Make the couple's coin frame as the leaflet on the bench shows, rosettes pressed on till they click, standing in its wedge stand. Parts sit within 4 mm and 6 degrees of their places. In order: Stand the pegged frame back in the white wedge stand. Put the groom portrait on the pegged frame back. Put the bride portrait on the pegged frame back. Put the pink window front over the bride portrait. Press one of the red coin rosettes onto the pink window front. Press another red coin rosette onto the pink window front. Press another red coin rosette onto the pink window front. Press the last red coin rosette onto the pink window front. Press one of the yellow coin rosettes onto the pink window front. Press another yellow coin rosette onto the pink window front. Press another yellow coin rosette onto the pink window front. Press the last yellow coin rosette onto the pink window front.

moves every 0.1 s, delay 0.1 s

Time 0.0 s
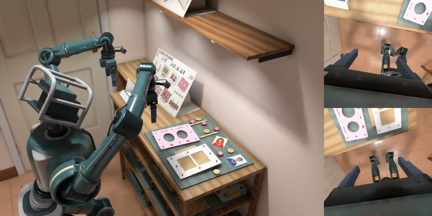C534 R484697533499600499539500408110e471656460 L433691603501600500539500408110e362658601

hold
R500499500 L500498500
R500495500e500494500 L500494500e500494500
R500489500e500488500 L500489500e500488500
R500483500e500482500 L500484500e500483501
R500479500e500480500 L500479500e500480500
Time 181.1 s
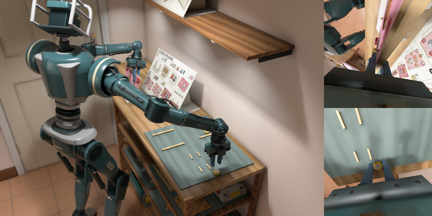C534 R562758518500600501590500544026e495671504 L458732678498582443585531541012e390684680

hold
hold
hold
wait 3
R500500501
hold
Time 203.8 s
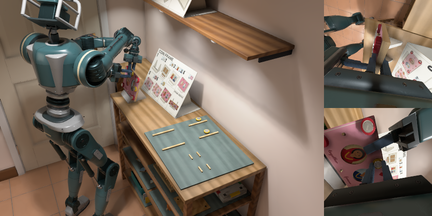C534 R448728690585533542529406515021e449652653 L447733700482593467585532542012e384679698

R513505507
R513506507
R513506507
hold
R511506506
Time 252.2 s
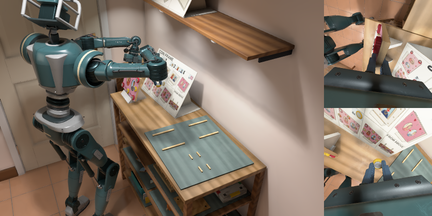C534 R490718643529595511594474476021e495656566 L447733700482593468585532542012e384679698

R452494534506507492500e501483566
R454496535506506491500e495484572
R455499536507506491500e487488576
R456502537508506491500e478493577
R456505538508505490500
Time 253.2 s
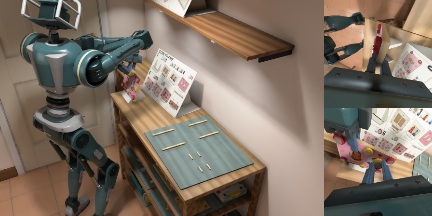C534 R443719680563574524573455449021e472649638 L447733700482593468585532542012e384679698

R474526540513501486500
R480528539514501486500
R488532536514500486500e458539520
R495533531513499486500e467545511
R501527522510498489500e482542503
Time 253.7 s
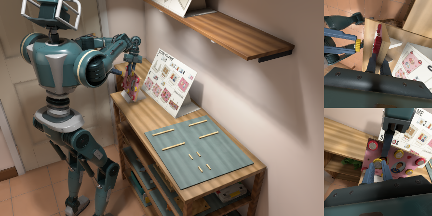C534 R430733700580548536558452435021e443664656 L447733700482593468585532542012e384679698

R503519514507498493500e492530499
R504511507e499517498
R503505502501499499500
hold
R501501500
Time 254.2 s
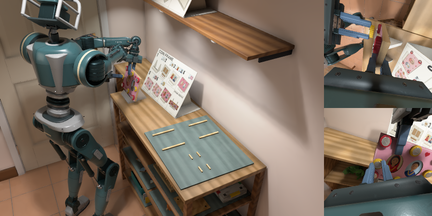C534 R430741707584534543554453430021e438677657 L447733700482593468585532542012e384679698

hold
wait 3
R503501501
R506501502499501499500e505504498
R508501503e507507497
R509502504e507506497
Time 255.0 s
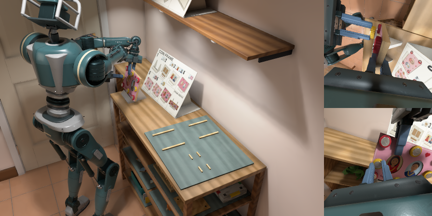C534 R431741707584534542554453430021e439678657 L447733700482593468585532542012e384679698

R508502504e505502498
R505502503e502503499
R503502502
hold
hold
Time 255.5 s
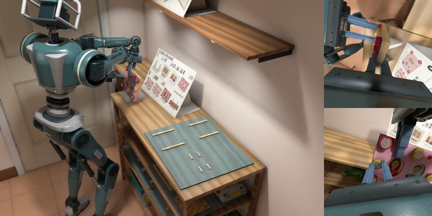C534 R434742708585533542553452430021e441680656 L447733700482593468585532542012e384679698

hold
R503502502
R506502503
R510504505
R513505506
R515506506
R515506506e508505497
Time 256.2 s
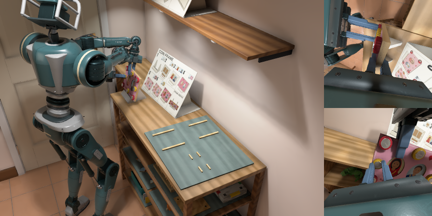C534 R434742709584533542553452430021e441680655 L447733700482593468586531541012e385679698

Re511507495
R513506505
R509504503
R504502500
R499501499
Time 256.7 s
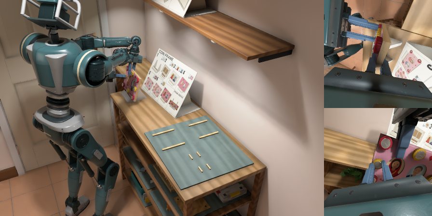C534 R435742709585532542553452430021e442682655 L447733700482593468586531541012e385679698

R496499497
hold
R496499498
hold
hold
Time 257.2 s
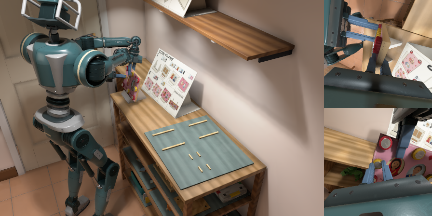C534 R434742708584533542554452430021e443682655 L447733700482593468585531542012e384679698

hold
R497499499500500500510
R497499499500500500505
hold
hold
hold
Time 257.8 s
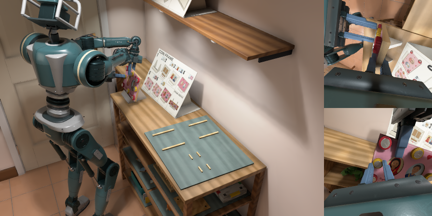C534 R433741708584533542554452430026e442682655 L447733700482593468585531542012e384679698

hold
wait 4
R496499499 L499506501
R491496496 L499504501500500500517
R483491493 L499502500
R478485490 L499500500500500500540
